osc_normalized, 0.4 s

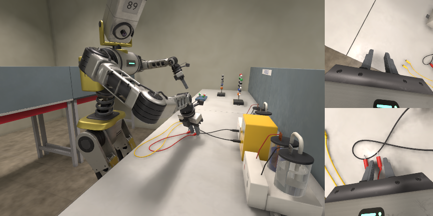R 433 24 21, 28 41 -87, 82 -57 -1, 25. L 359 452 201, 50 5 -86, 10 -100 0, 32. Base. Camera 426 -839 350, -18 95 -23, 98 19 0

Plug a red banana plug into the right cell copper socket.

[-0.001, -0.001, -0.022, -0.007, -0.002, 0.000, 0.54, 0.000, 0.000, 0.000, 0.000, 0.000, 0.000, 0.42, 0.000, 0.000, 0.000]
